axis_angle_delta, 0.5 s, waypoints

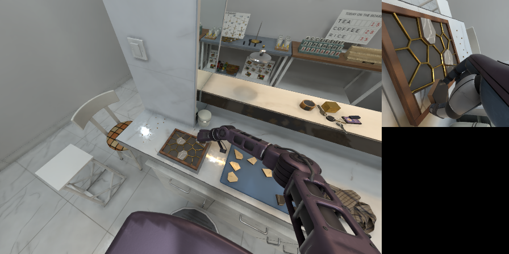R 500 129 67, 35 14 -93, -34 94 2, 24, tips 12 13 105, 13 62 105, 5 38 55, -8 36 48, -18 34 44. Base. Camera 120 29 688, 56 25 -79, 41 -91 0

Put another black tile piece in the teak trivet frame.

position: -7.2 9.4 -1.2; rotation: 0.00 0.01 1.00 28.9; gripper: 0.9; thumb: 0.0 0.9 -0.1; index: 0.1 -0.8 -0.1; middle: 0.0 0.0 0.0; ring: 0.0 0.0 0.0; little: 0.0 0.0 0.1
